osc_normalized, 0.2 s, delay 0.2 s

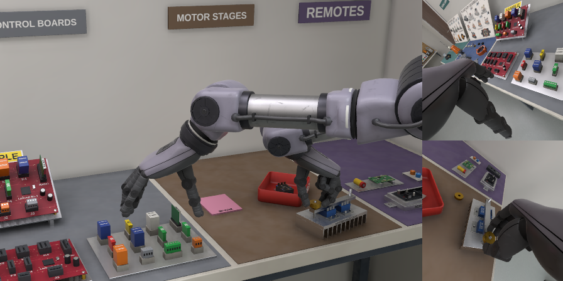R 362 -329 938, 0 0 -100, -89 -45 1, 24, tips 16 27 124, 22 66 126, 5 65 125, -12 43 55, -28 40 51. L 622 -17 1036, 0 0 -100, -100 0 0, 96, tips 15 12 123, 26 -105 124, 5 -106 125, -16 -106 122, -40 -102 103. Base. Camera 385 926 1483, 16 -94 -32, -99 -17 2

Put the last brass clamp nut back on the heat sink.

[0.000, 0.000, 0.082, 0.000, 0.000, 0.055, 0.25, 0.000, 0.010, 0.001, -0.004, -0.009, -0.005, 0.000, 0.000, 0.000, 0.001, -0.009, 0.021, 0.001, -0.006, 0.016, 0.000, 0.000, 0.000, 0.000, 0.000, 0.000, -1.00, 0.000, 0.000, 0.000, 0.000, 0.000, 0.000, 0.000, 0.000, 0.000, 0.000, 0.000, 0.000, 0.000, 0.000, 0.000, 0.000, 0.000, 0.000]
